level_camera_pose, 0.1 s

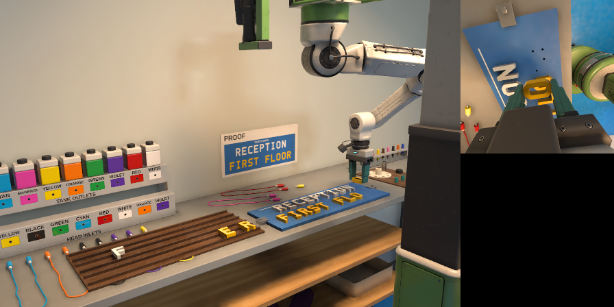R 499 471 1532, 0 100 0, 56 0 -83, 49. Base. Camera 1406, -1 23 97, 100 2 0
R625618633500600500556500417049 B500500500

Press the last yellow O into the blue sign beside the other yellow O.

R630623634500600500556500417039
